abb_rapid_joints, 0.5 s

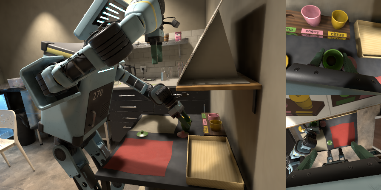R joints 127 19 -69 90 -71 115 -101, 427 -70 397, 0 0 -100, 0 -100 0, 110. L joints 64 26 -63 108 20 -82 56, 542 81 43, 63 -11 -77, -16 -99 1, 56. Torso joints 465. Base. Camera 565 -802 438, -28 93 -24, 96 26 -9
T_ROB_R: MoveAbsJ [126.9,18.9,-69.1,90.4,-70.8,115.5,-100.9], vmax, fine, tool0;
T_ROB_R: g_MoveTo 110.0;
T_ROB_L: MoveAbsJ [64.1,25.8,-62.5,108.0,19.5,-82.0,56.4], vmax, fine, tool0;
T_ROB_L: g_MoveTo 56.3;
Set_torso [465.2];
Set_base [0.0,0.0,0.0];

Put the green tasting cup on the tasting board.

T_ROB_R: MoveAbsJ [126.8,19.0,-69.1,90.4,-70.8,115.4,-101.0], vmax, fine, tool0;
T_ROB_L: MoveAbsJ [65.0,36.6,-55.9,108.0,27.3,-78.3,52.4], vmax, fine, tool0;
T_ROB_L: g_MoveTo 47.9;
Set_base [-0.1,0.1,0.0];
